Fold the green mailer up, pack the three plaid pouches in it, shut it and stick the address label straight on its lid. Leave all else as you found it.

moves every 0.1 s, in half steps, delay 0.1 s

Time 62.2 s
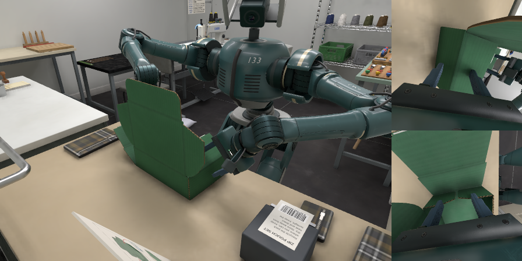C528 R462607439500600500567500574066e436538509 L506605399444571542447430548063e611562383

L481512493449488471500e436448494
L481516489447488473500e430450497
L484522486447490475500
L484530486446492479500
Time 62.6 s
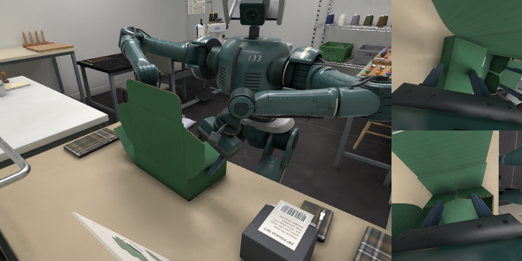C528 R462607439500600499567501574066e436538508 L501606398458590507431463563063e598551381

L484536486450494483500
L488540486461496491500
L490540487469498494500
L495528491482500496500
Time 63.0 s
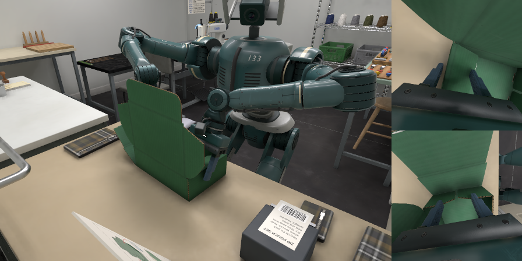C528 R462607439500600499567500574066e436538508 L498613395469591472426496567063e583547383

hold
L500504498
L500504500500500500500
hold
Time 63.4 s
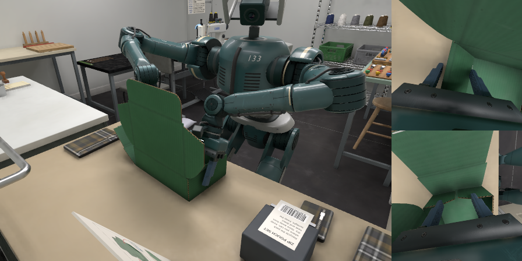C528 R462607439500600499567500574066e436538508 L498617394471589465426502567063e579548383

L500502498
L503502496500500498460
L509502491498500498460
L516504484497500496460
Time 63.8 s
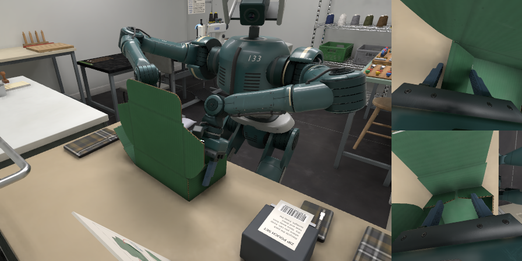C528 R462607439500600499567500574066e435538508 L498617394471589465426502567063e579548383

L516506482497500496465
L512508485
L510512489
L510516487
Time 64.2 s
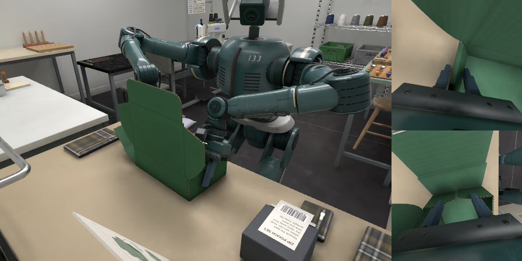C528 R462607439500600499567500574066e436538508 L501618392472589464426504567028e582548382

L510522487
L510528489
hold
hold
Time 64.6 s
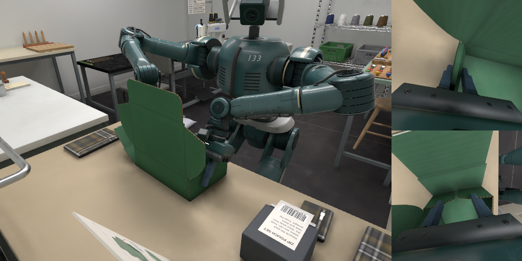C528 R462607439500600499567500574066e435538508 L501618392469589465427501568023e584549382

L512530487497496492490
L514530484
hold
L514526484495494489490
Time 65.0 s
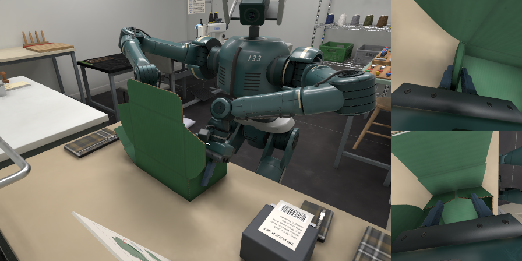C528 R462607439500600499567500574066e435538508 L501618392467588466427500569020e585549382

L514526486493494489490
L514526486493496489491
L512524487496496487492
L510524489497496490494
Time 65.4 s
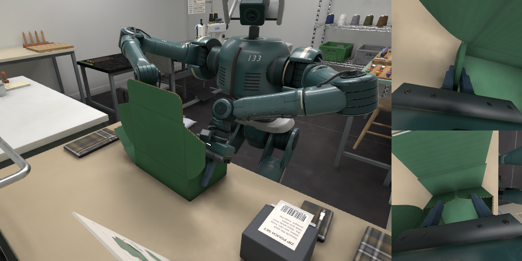C528 R462607439500600499567500574066e435538508 L501618391468588465427500568012e585549382

L505518491497496492490
hold
L505520491497496494497
L505532491
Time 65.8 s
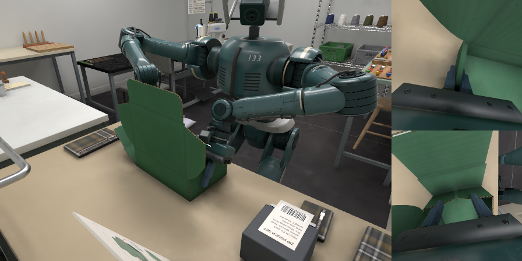C528 R462607439500600499567500574066e436538508 L502619391469588465427502568009e585549382

L505546491
L505558491499494494506
L507560491e478518501
L507544493499496494506
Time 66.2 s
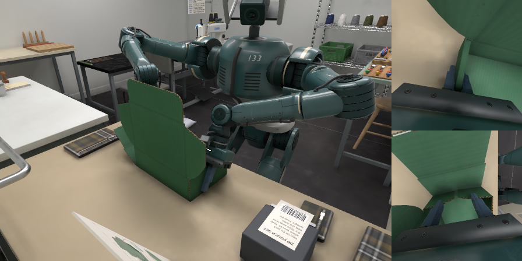C528 R462607439500600499567500574066e436538508 L502622390469588465427502568010e584551382

L507542493497496494500
hold
L505540491
hold
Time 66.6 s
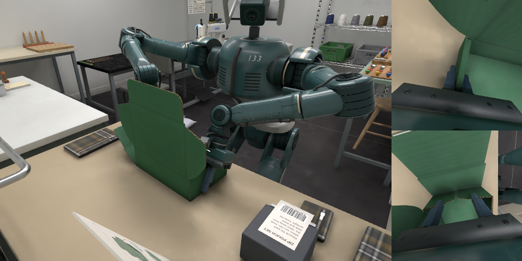C528 R462607439500600499567500574066e436538508 L502623391470589466427502568010e584550382

hold
R498490502502500500497 L505534491495496495490
R496460503502496500500 L505530491
R483432510500478500500
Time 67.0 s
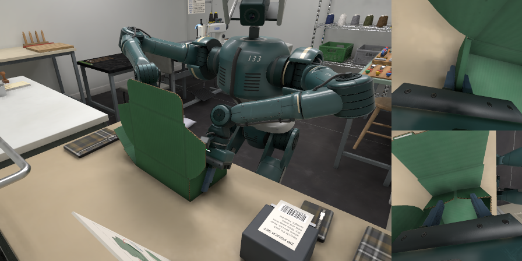C528 R462605440500600500567500574063e436538509 L502623391470589466427502568009e584550382

R469428522500456500500
R455452534500436500500
R446482543500424500500e484508556
R443496547500420500500e484516558
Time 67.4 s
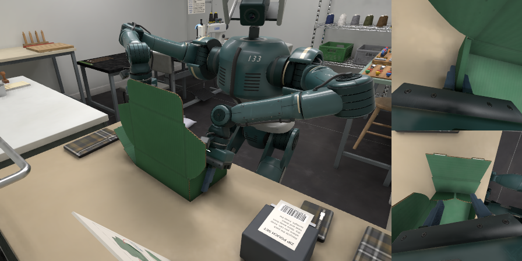C528 R454592446500600500535500594063e434535517 L502623391470589466427502568009e584550382

R443496547500418500500e486520557
R443498547502418500500e491518553
R442498545502418500500e493518550
R442500545500418500500e495520550
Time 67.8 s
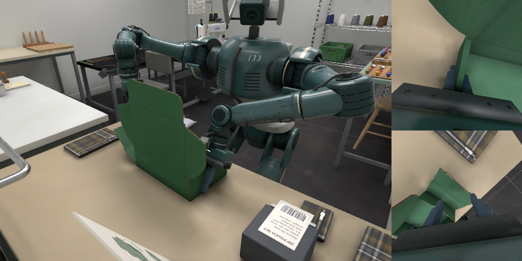C528 R442591457500600500474500596063e431539530 L502623391470589466427502568009e584550382

R444508545500420500500e497520552
R455534538500438500500
R466560526502460500500
R480568514502480500500
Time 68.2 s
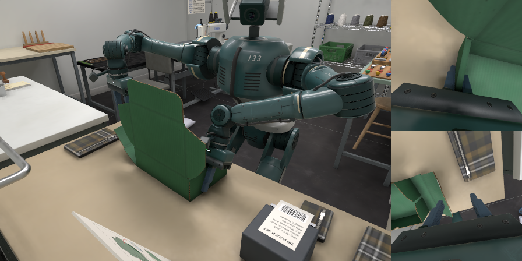C528 R431595467500600500429500571063e430544541 L502623391470589466427502568009e584550382

R494558503500494500500
R514528486498500498500
R530498468493500493500
R544478455484500482500
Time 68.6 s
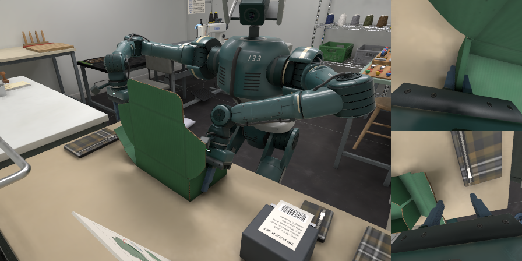C528 R431604466501600499426501567062e430548542 L502623391470589466427502568009e584550382

R553478447474502470500
R560488439463502459500e500514514
R565500438456500452500
R562512440454500450500
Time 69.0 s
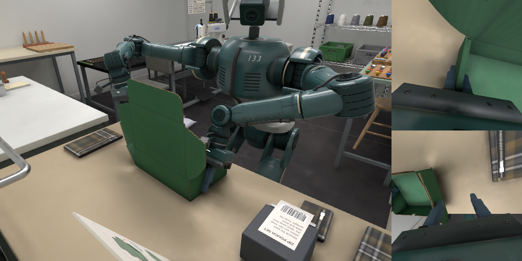C528 R444600455525594477430534563063e429550542 L502623391470589466427502568009e584550382

R560522441456500450500
R556526443463502459500
R554524445472502470500
R549514448485502488500
